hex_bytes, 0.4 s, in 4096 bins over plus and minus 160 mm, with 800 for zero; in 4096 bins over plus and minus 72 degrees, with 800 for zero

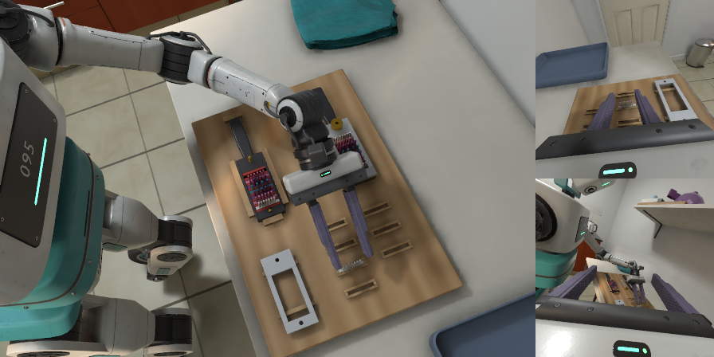R -195 518 -24, 19 7 98, 95 -27 -17, 128. L 70 766 207, 29 54 -79, -94 1 -35, 46. Camera 849, -9 90 42, 100 10 0

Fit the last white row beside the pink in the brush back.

8008008008008008000006AF7FD8CC800800800A30
